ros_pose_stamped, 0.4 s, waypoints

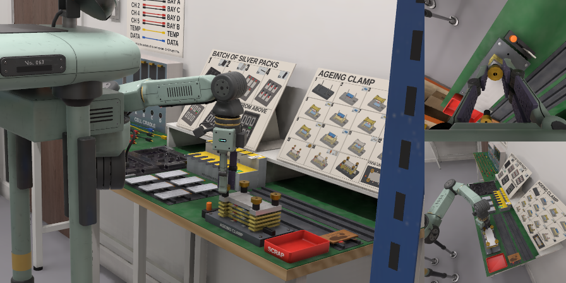R 571 -26 908, 0 0 -100, 82 57 0, 25. Base. Camera -547 -1298 1424, 63 74 -23, 77 -64 4
pose: {position: {x: 0.5715, y: -0.0258, z: 0.9083}, orientation: {x: 0.462, y: 0.887, z: -0.001, w: 0.000}}
gripper: {position: 0.0253}
base: {forward: 0.0000, left: 0.0000, turn_left: 0.000}

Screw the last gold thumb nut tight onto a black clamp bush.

pose: {position: {x: 0.5711, y: -0.0270, z: 0.9083}, orientation: {x: 0.492, y: 0.871, z: -0.001, w: -0.001}}
gripper: {position: 0.0002}
base: {forward: -0.0002, left: 0.0002, turn_left: 0.000}
